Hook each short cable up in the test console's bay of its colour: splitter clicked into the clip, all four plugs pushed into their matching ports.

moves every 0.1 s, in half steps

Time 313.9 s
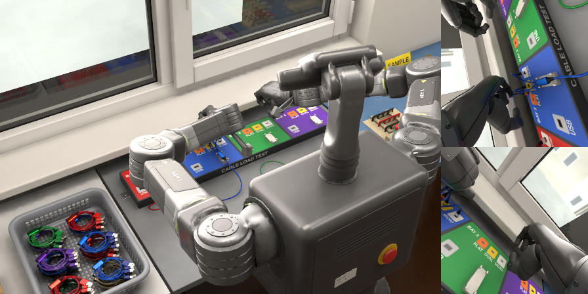C541 R535764596488595530436469570006t518532607i518562608m506543574r490540566l479539559e626697541 L484766569431570519459484410016t517474606i517429607m506457574r490460565l478461559e463706477

L500498498502500500500i500499501m500500501
L500498498504500500500
L500500500504500498500i500502501
L502498500506500497500i500502501
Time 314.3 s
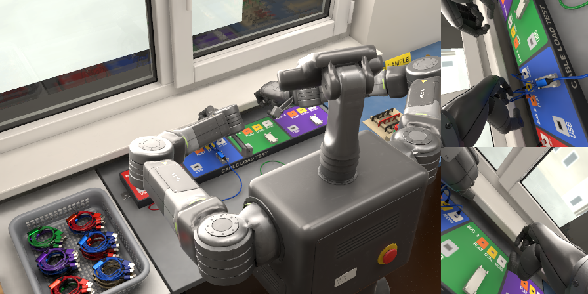C541 R535764596488595530436469570006t518532607i518562608m506543574r490540566l479539559e626697541 L484767570431570521459487410017t517474606i517429608m506457574r490460566l479461559e462707477

L502498500i500503500
L502498500504500498500
L502498500504500498500i500502499
hold
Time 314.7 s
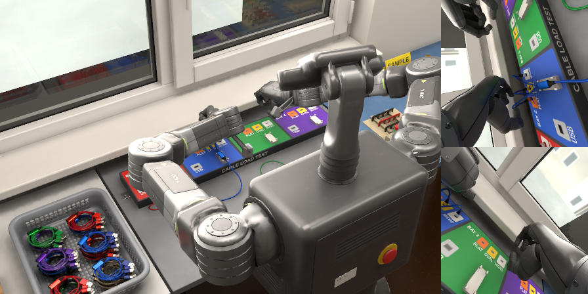C541 R535764596488595530436469570006t518532607i518562608m506543574r490540566l479539559e626697541 L485767570432570523459490409015t517474606i517432608m506457574r490460566l479461559e462708477

Li500501500
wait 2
L497494494
L495488490
L495470490500498498500
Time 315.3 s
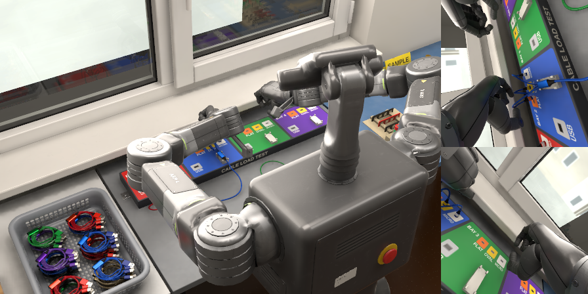C541 R535764596488595530436469570006t518532607i518562608m506543574r490540566l479539559e626697541 L485766569432570523459490409015t517474606i517432608m506457574r490460566l479461559e461707476

L495454492499492494500
L489448493498474478500e494474503
L481456492496458462500e496482502
L477468492498450454500e496494498
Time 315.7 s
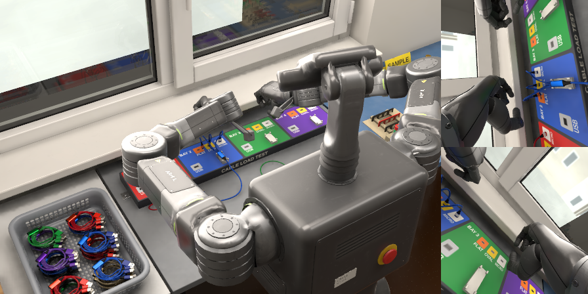C541 R535764596488595530436469570006t518532607i518562608m506543574r490540566l479539559e626697541 L483758568438577514470493405015t517474606i517432608m506457574r490460566l479461559e459703476

L479480490502448454500
L483492486508448453500
L487498485512450453500
L486504483516450454500
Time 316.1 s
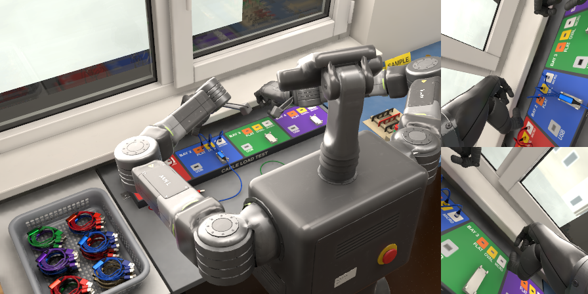C541 R535764596488595530436469570006t518532607i518562608m506543574r490540566l479539559e626697541 L480756565470595498509500400015t517474606i517432608m506457574r490460566l479461559e456706473

L488510483520448456500
L488516481522448458500e475538470
L492516481524450458500e475540466
L494518478524450458500
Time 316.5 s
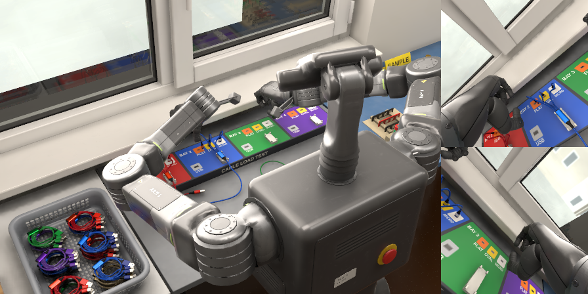C541 R535764596488595530435469570006t518532607i518562608m506543574r490540566l479539559e626697541 L479759562501600507546506411015t517474606i517432608m506457574r490460566l479461559e451714467

L494518478524450458500
L492518481523454462500
L495514484519462468500
L497508490510478481500
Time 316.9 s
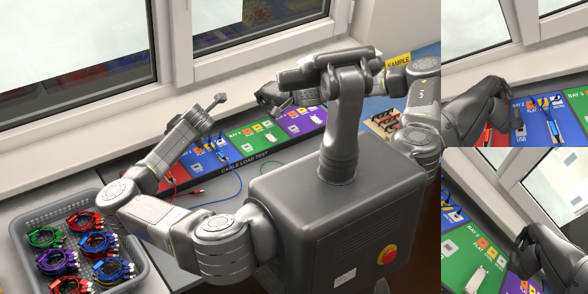C541 R535764596488595530435469570006t518532607i518562608m506543574r490540566l479539559e626697541 L479763559522594526573502431015t517474606i517432608m506457574r490460566l479461559e448724460

L499502494
hold
L500498498500500500500
hold
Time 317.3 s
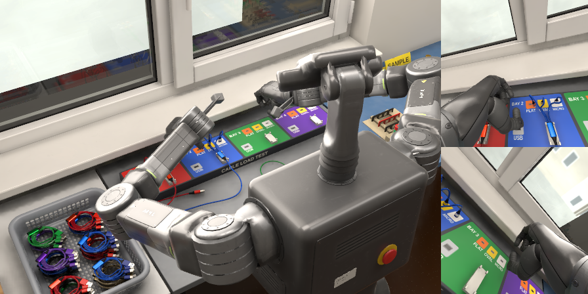C541 R535764596488595530436469570006t518532607i518562608m506543574r490540566l479539559e626697541 L479763559524593528575501434015t517474606i517432608m506457574r490460566l479461559e448725459

L502506502501500494500t501495500i501505500
L507520509501500486500
L514536517500500484500t500496500i500505500
L518546520499500490500t500498500i500503500e525514514
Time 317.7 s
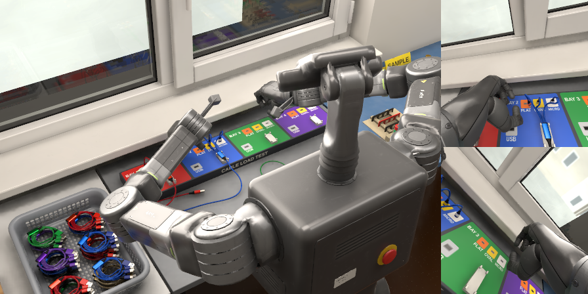C541 R535764596488595530436469570006t518532607i518562608m506543574r490540566l479539559e626697541 L481769562532590528575494434008t518469606i518437608m506457574r490460566l479461559e450728459

L522542520e528510517
L522526520i500501500
L520514518t500500499i501503498m500500499r500500499l500500499
L518510516t500499500i500501500m500499500r500500501l501500500
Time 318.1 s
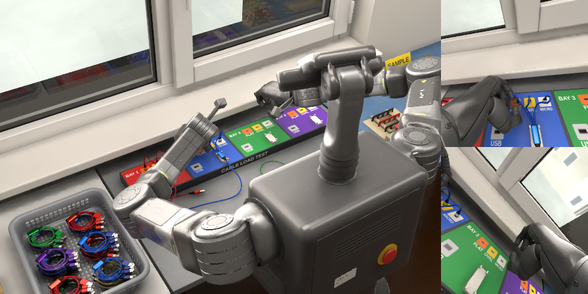C541 R535764596488595530436469570006t518532607i518562608m506543574r490540566l479539559e626697541 L486775567532590528575493434006t518469606i518439607m506457574r490460566l478461559e456729463

L515506513i500502499r500500499
Li500499501m500500501r500500501l500500501
Li500499500
hold
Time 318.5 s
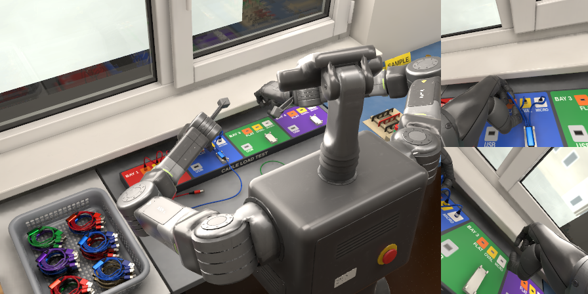C541 R535764596488595530436469570006t518532607i518562608m506543574r490540566l479539559e626697541 L487776568532590528575494434005t518468606i518438608m506457575r490460566l478461560e458730465

hold
L500498498
Lt500499500i500501500
Lt500495500i500505500
L498500498
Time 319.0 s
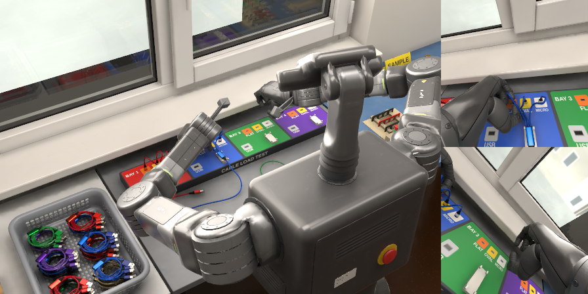C541 R535764596488595530436469570006t518532607i518562608m506543574r490540566l479539559e626697541 L487776568532590528575494434002t518465606i518441608m506457574r490460567l478461560e458730465

Li501505500
L500500498i501505500
Lt500504500i500503500
Lt500501499i500502499m500500499r500500499l501500499
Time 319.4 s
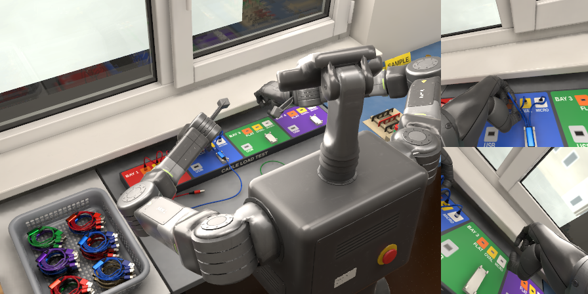C541 R535764596488595530436469570006t518532607i518562608m506543574r490540566l479539559e626697541 L487776568532590528575494434000t518465606i519445608m506457574r490460567l478461560e458730465

Lt500497497i500503497m500500497r500500497l501500498
Lt501492496i502507496l501500497
Lm500500497r500500497
Lt501494498m500500497r500500497l501500497
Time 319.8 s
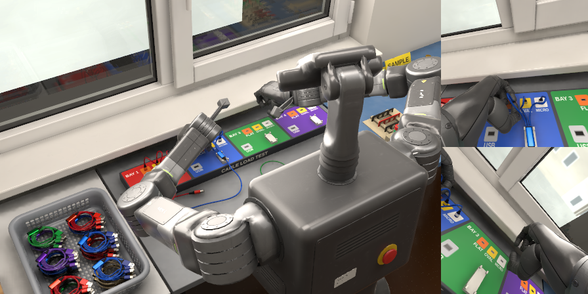C541 R535764596488595530436469570006t518532607i518562608m506543574r490540566l479539559e626697541 L487776568532590528575494434000t518463605i520447607m506457571r490460563l479461557e458730465

Li500506497m500500497r500500497
Lt501493497m500500497r500500497l501499498
Li500507497m500500497r500500497l500500498
hold
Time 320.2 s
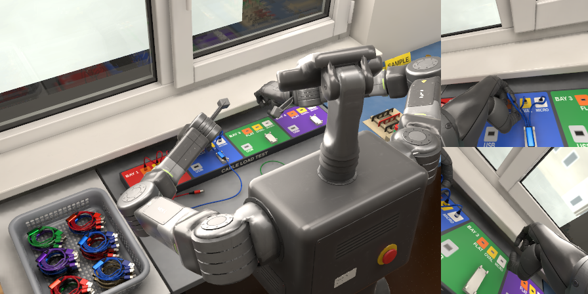C541 R535764596488595530436469570006t518532607i518562608m506543574r490540566l479539559e626697541 L487776568532590528575494434000t518463606i519446608m506457567r490460560l479461554e458730465

Lm500500497r500499497l500500498
L498496498502502502500t501489495i502510494l500499499
R499498492 L494490497505510508500t503480488i504517487m500499498r499499499
R497498488 L488486497509522515500t505473480i506524479r499498499l500499500
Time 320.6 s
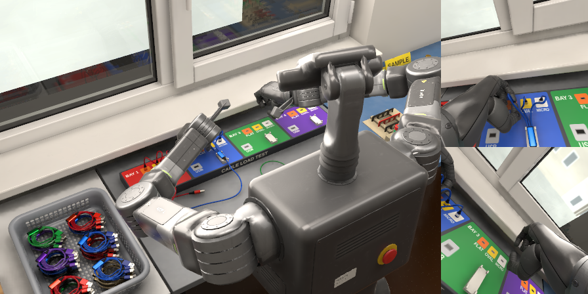C541 R535764596488595530436469570006t518532607i518562608m506543574r490540566l479539559e626697541 L486775568530591529572498431000t517463606i519446608m506456564r490459558l479460553e457730464

R497496486 L484490496512530521500t505473479i506524478m500499499l500499499
R497496484 L484498496512530521500t505472478i506526477m500499499
R499498484 L488504497507520513500r500499499l500499499
R499498486 L496508498503508506500r500499499
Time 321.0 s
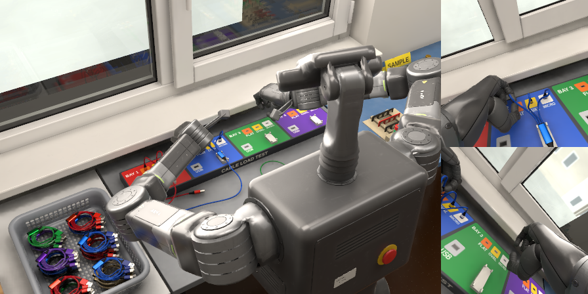C541 R534764593488594530436469570006t518532607i518562608m506543574r490540566l479539559e627698541 L483775568524592530558511419000t517462607i519446609m506455563r490457557l478459551e453729461

R499498486 L500506498
R499498488
R499498492
hold
hold
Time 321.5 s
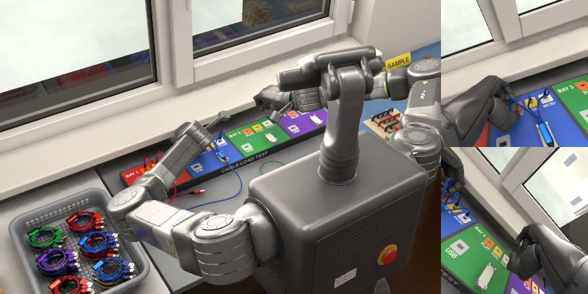C541 R534764591488595530436469570006t518532607i518562608m506543574r490540566l479539559e627698540 L483776568524592530558511419000t517462607i519446609m506455563r490457556l478458551e453729461

L500496498500500500500
L500492498
L502492498
L502496496502500498500
Le498496500
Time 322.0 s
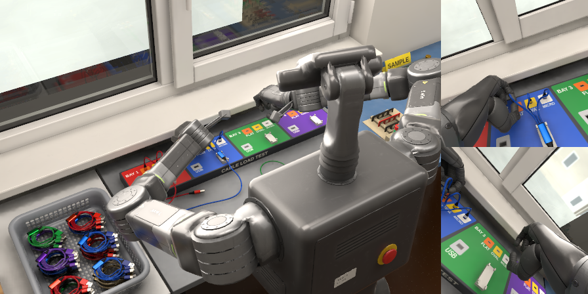C541 R534764592488595530436469570006t518532607i518562608m506543574r490540566l479539559e627698540 L484775568524592530558511419000t517462607i519446609m506455563r490457556l478458551e453729461

L500500496
L500502498i507527475m500500499
L500506498498500502500
hold
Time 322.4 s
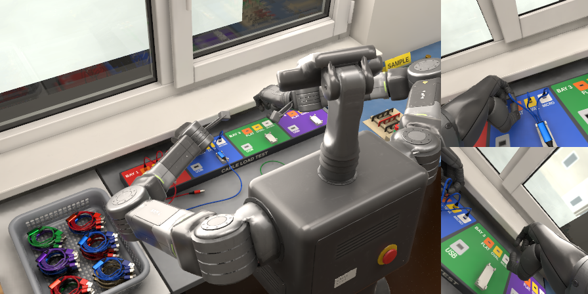C541 R534764591488595530436469570006t518532607i518562608m506543574r490540566l479539559e627698540 L484776568524592530558511419000t517462607i519446609m506455563r490457556l478458551e453729461

hold
L498504496
hold
L500508496
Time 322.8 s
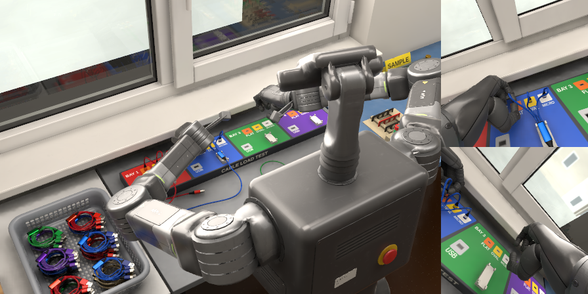C541 R534764592488595530436469570006t518532607i518562608m506543574r490540566l479539559e627698540 L484776568524592530558511419000t517462607i519446609m506455562r490457556l478458551e453729461

L500510496498500502500
L498510496
L497514494496500502500
L497516494
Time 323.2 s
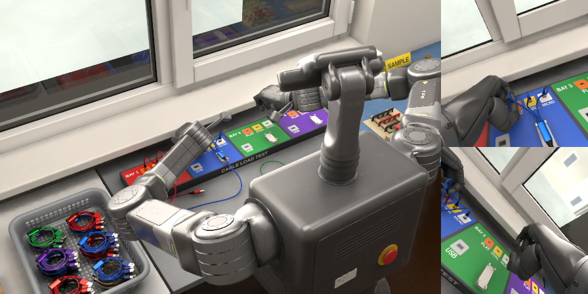C541 R534764591488595530436469570006t518532607i518562608m506543574r490540566l479539559e627698540 L484776568523593529558511419000t517462606i519446609m506455562r490457556l478458551e453729461

R498498498 L497516494498498502500
L497518494498498502500
L497520494496500502500
L497520494496500502500
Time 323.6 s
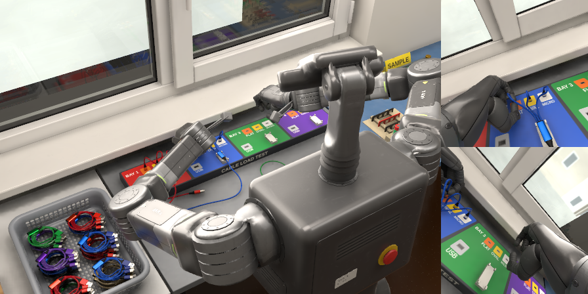C541 R534764591488595530436469570006t518532607i518562608m506543574r490540566l479539559e627698541 L484777568522593529558512419000t517461606i519445608m506455562r490457556l478458551e454729462

L497518494
hold
hold
L498512496t503485491i503516490
L498508496t500500501i500501500
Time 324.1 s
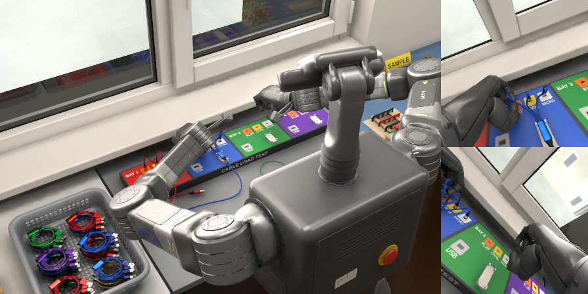C541 R534764591488595530436469570006t518532607i518562608m506543574r490540566l479539559e627698541 L484777568521593529558512419000t517462606i519446608m506455562r490457556l478458551e454729462

L500504498t500501500i500499500
L500500498t500502500i500498500
L500496498t500502500i500497500
L500492498t500503500i500497500
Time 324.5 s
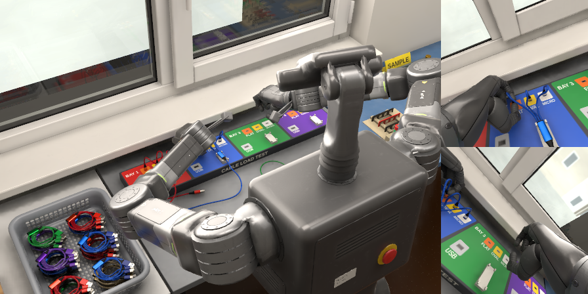C541 R534764592488595530435469570006t518532607i518562608m506543574r490540566l479539559e627698541 L484777568521594528558511419000t517464606i519444608m506455562r490457556l478458551e454729462

L500484498498504504500t500505500i499495500m500501504r500502503l500501501
L500478500495508509500t500503500m500502507r500501503l501503503
L500474500493510511500m500501508r500502507l501502505
L500476500493510511500m500500507l501501503
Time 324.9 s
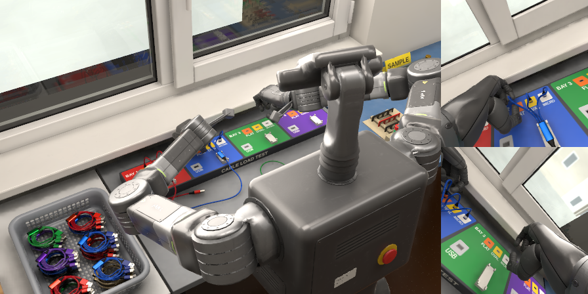C541 R534764592488595530436469570006t518532607i518562608m506543574r490540566l479539559e627698540 L484774568518595524554511416005t517467606i518439608m506457569r490459560l479461554e454726464

L500484500m500500505r500500504l500500502
Li500500499m500500502r500500502l500500502
Lm500500502r500500502
hold
Ll501500502
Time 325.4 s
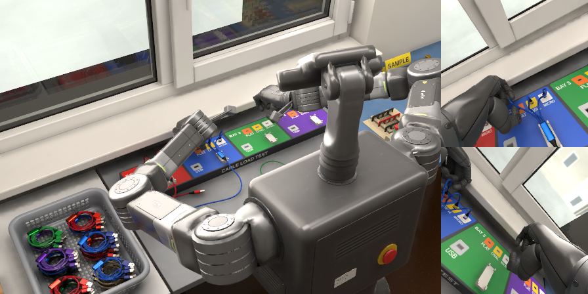C541 R534764592488595530436469570006t518532607i518562608m506543574r490540566l479539559e627698540 L484772568515596522551511415005t517467606i518438608m506457574r490459565l478461558e454724465

Lt500495500i500505500r500501501
hold
Ll500500501
Li501505500
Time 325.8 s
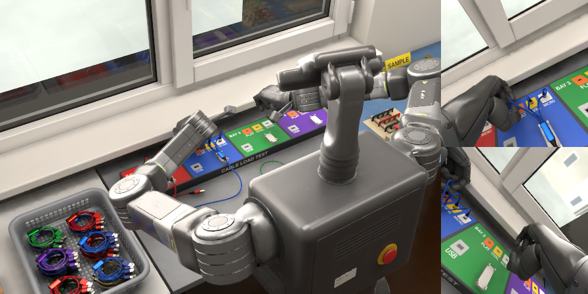C541 R534764592488595530436469570006t518532607i518562608m506543574r490540566l479539559e627698540 L484772568516596522551511415000t517463606i518443608m506457574r490460566l479461559e454724465

Li501505500
Lt501499500i501505500
Lt500498500i500505499
Lt500496500i500505499
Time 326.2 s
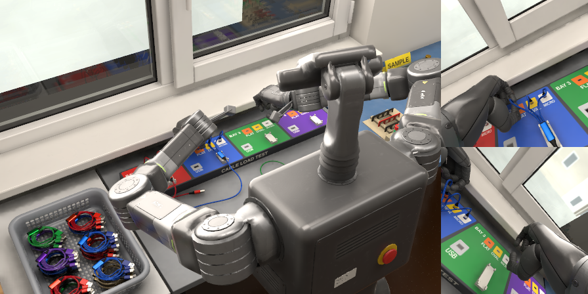C541 R534764592488595530436469570006t518532607i518562608m506543574r490540566l479539559e627698540 L484772568516596522551511415000t517463607i519447608m506457574r490460566l479461560e454724465

Li501505499
Lt501497498i501503498
Lt501490494i502509494m500500498r500499498l500500498
Lt502485490i503514490m500500497r500500497l501500497
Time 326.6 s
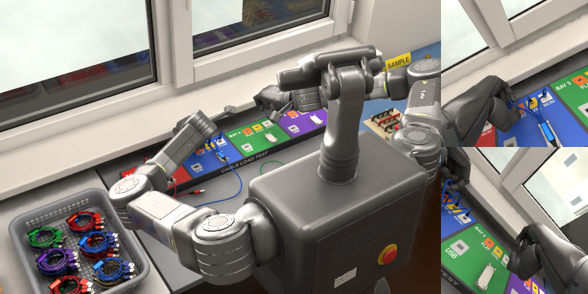C541 R534764592488595530436469570006t518532607i518562608m506543574r490540566l479539559e627698540 L484772568516596522551511415000t518462607i519448608m506457573r490460565l478461559e454724465

L500500498t502483489i503516489m500500497
L500500498m500500497r500500497l501499497
L500502498m500500497r500500497
Lm500500497l501500498
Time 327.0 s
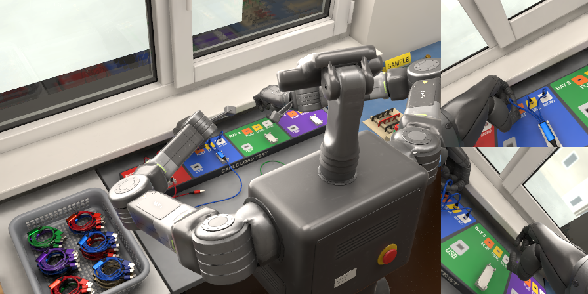C541 R534764591488595530436469570006t518532607i518562608m506543574r490540566l479539559e627698540 L484772568516596522551511415000t518461606i519449608m507456570r490460562l479460555e454724465

L500504496m500500497r500500497l500500498
L500508496m500500497l500500498
L497512494m500500497r500499497l500500498
L497520492t502484491m500500497l500499498
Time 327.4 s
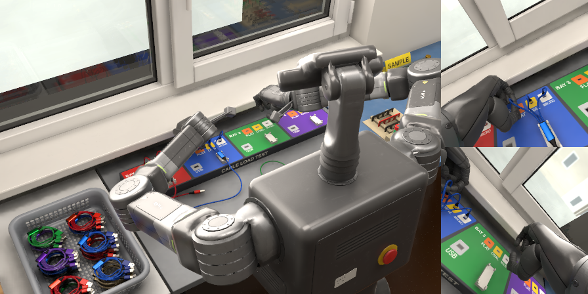C541 R534764591488595530436469570006t518532607i518562608m506543574r490540566l479539559e627698540 L484773568516596523551512415000t518461606i520449607m507456566r490460558l479460553e454725464

L497528492i503514491m500500497r500499498e502506500
L499534492m500499498
L495538492r500499499l500499499
L493536491m500499499
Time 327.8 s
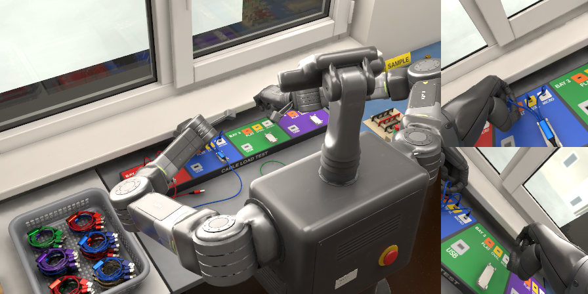C541 R534764591488594530436469570006t518532607i518562608m506543574r490540566l479539559e627698541 L484774568516596523551512415000t519461604i519448606m507455563r490459557l478459551e454725464

L493536489r499499499
L495536490t501485493r499499499
hold
L495534494r500499499
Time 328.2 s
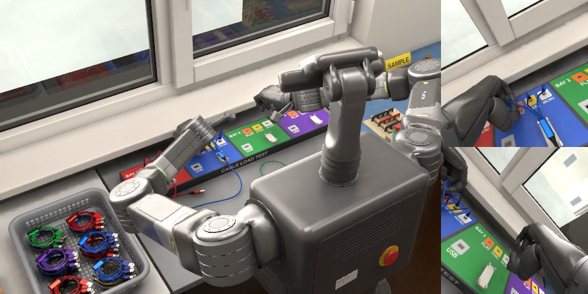C541 R534764591488594531436469570006t518532607i518562608m506543574r490540566l479539559e627698541 L484775568516596524551513415000t519460604i519448605m507455563r490458556l478458551e453725464

hold
hold
hold
R493498472492502503500 L498522496t501487494i503513494m500500501r500500501
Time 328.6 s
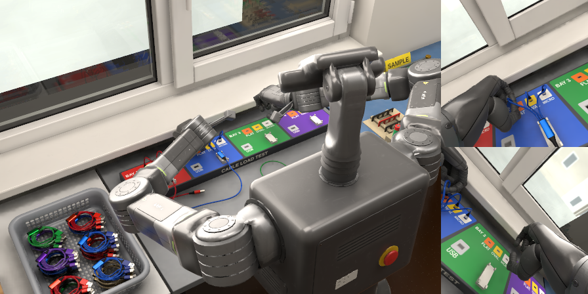C541 R534764591488594531436469570006t518532607i518562608m506543574r490540566l479539559e627698541 L484774568516596524551513415000t519460604i519448605m507455563r490457556l478459551e454725464

R488498439482504506500 L498510498t500494498i501505498m500501504r500501502l500501501
R483500409475506508500 L500502498t499503501i499495501m500501509r500502506l501502506
R482498393469508511500e508496497 L498494498t499507502i498490502m500501506r500503507l501503506
R481498381465510511500e504496500 L487486489t499508502i498489502r500501507l501501507
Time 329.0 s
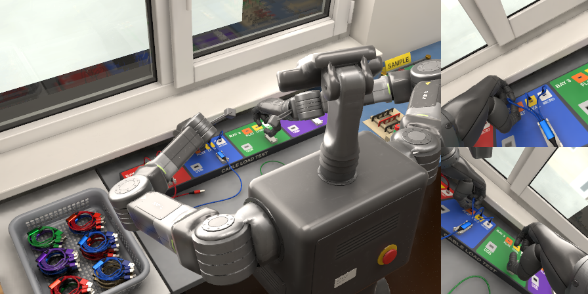C541 R530764571482598512441479578006t518532607i518562608m506543574r490540566l479539559e629698540 L483774568516596522551511415000t518464605i518442607m507456570r490460562l479461556e454725464

R483496379465510511500e502500500 L472476477t500507502i499491502m500500502
R483498379465508511500 L464452459t500502501i500498501r500500502l500500502
R483500385467508511500 L467436443m499500504r500500501l500500501
R485500399471506511500 L491452408498500496500t500499500i500502500r500500501e440484439
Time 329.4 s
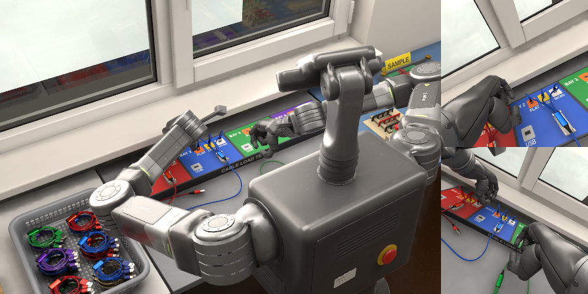C541 R526764546474596490448494585006t518532607i518562608m506543574r490540566l479539559e628700540 L477764558516596522551511415006t517468607i518437608m506457573r490460565l479461559e445722458

R489500423479504508500 L517482380497500492500m500500502e445500425
R494500456488502505500 L517498362497500490500e445510409
R496500482 L501502357497502490500e444508393
R500500496498500500500 L479502357497502490500e445498381
